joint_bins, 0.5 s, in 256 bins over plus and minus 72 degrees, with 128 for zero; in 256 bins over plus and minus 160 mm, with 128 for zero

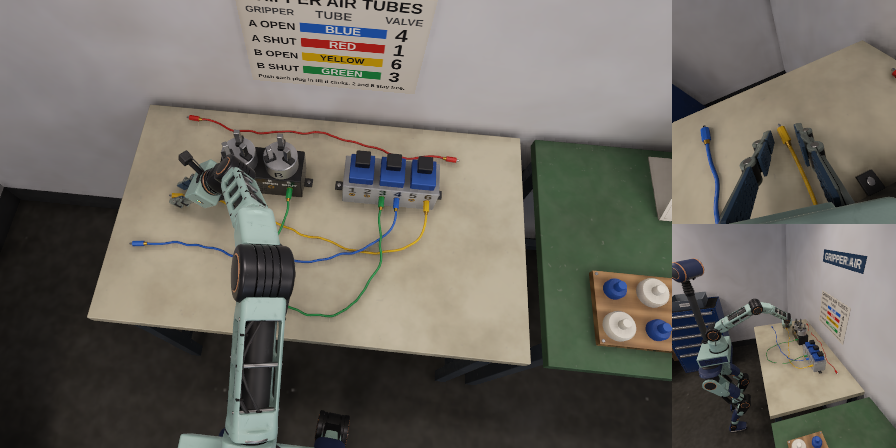R joints 2 60 25 74 32 38 86, 659 319 30, 13 67 -73, 98 -19 0, 38. Torso joints 355. Base. Camera 141 -130 1186, 38 3 -92, 11 -99 1

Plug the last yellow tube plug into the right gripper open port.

127 130 128 127 128 127 128 68 128 128 128 128
